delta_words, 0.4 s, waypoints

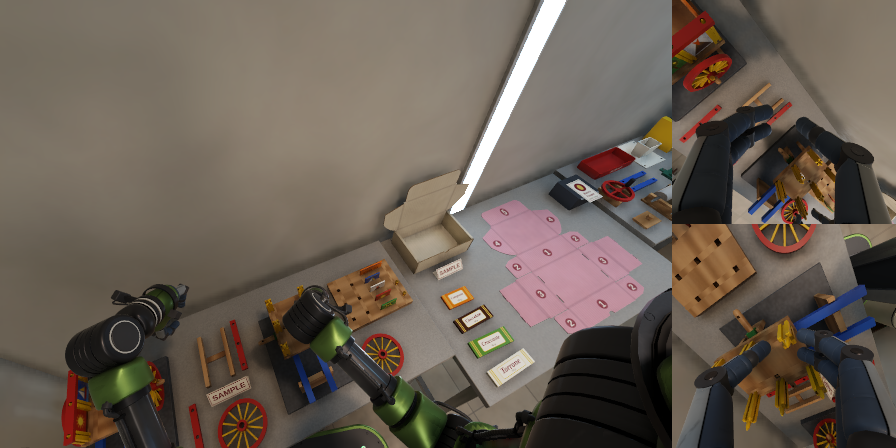R -46 787 290, 2 100 -3, -1 -3 -100, 28, tips 0 -23 146, 12 22 147, -12 22 146. L -364 672 278, -19 94 30, 34 -22 91, 26, tips 0 22 145, 12 -20 146, -12 -21 146. Base. Head -10 51. Camera 1793, 0 78 62, 100 0 0

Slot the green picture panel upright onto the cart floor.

R right 10 up 33 away 11 tipaway 1 cw 18 tipleft 13 close 15t500508499i500493500m500494500 L close 1t500500500i500500500m500501500 B500500500
